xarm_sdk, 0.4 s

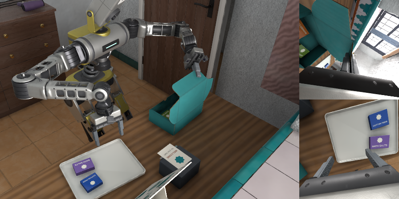R 435 -357 101, 17 -5 -98, -29 -96 0, 98. L 563 90 230, 66 -67 -34, 43 -3 90, 2. Base. Camera 1043 -920 928, -47 64 -61, 79 61 3
right.set_servo_cartesian([434.8, -357.4, 100.7, -179.9, -10.1, -16.8])
right.set_gripper_position(754)
left.set_servo_cartesian([562.8, 89.9, 229.8, 110.6, 15.4, 50.7])
left.set_gripper_position(17)
base.move(0.0, 0.0, 0.0)

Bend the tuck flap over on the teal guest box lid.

right.set_servo_cartesian([410.8, -460.4, 82.6, -180.0, -10.1, -22.7])
left.set_servo_cartesian([559.1, 90.7, 208.4, 91.0, 1.0, 47.9])
left.set_gripper_position(0)
base.move(-0.1, 0.0, 0.0)
